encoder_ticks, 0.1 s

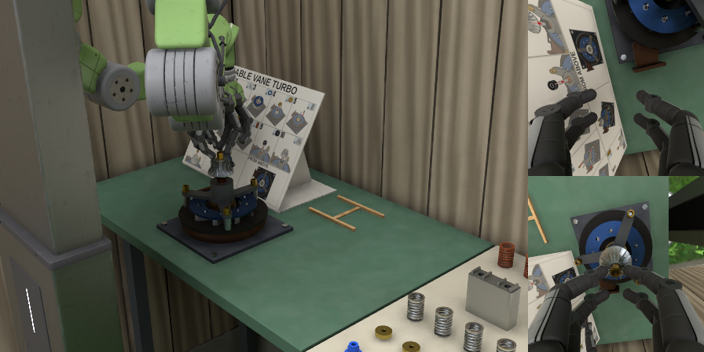R joints -51 -35 85 56 130 134 9, 308 82 192, 0 0 -100, -99 14 0, 20, tips 19 -18 147, 18 18 147, -18 17 146, -18 -18 146. L joints 4 -27 63 70 130 134 112, 436 223 145, 0 0 -100, -97 25 0, 53, tips 18 34 147, 18 -34 147, -18 -34 146, -18 34 147. Torso joints 847. Base. Camera -534 -1170 773, 56 72 -40, 78 -62 -3
1469,1650,3018,2680,3527,3575,2154,20,19,-18,147,18,18,147,-18,17,146,-18,-18,146,2093,1743,2764,2841,3528,3577,3319,53,18,34,147,18,-34,147,-18,-34,146,-18,34,147,847,0,0,2048

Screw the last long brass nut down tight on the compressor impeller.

1457,1627,3028,2693,3528,3574,1814,20,19,-17,147,18,17,147,-18,18,146,-18,-18,146,2093,1743,2764,2841,3529,3576,3319,53,18,34,147,18,-34,146,-18,-34,147,-18,34,147,847,0,0,2048
